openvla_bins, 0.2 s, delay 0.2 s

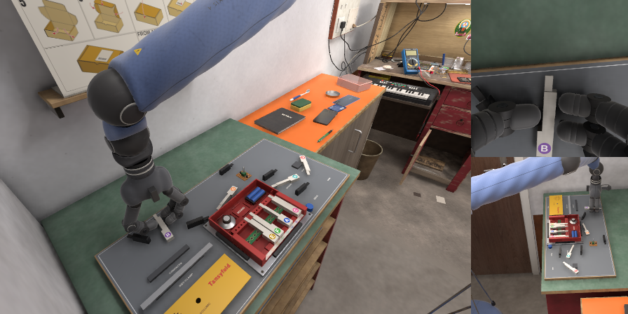R -192 170 611, 5 80 60, 78 -41 48, 16, tips 0 -21 159, 15 18 160, -15 18 160. Camera 524, -4 -80 -60

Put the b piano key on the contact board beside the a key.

128 128 128 128 128 128 5 128 129 129 128 126 128 128 125 128
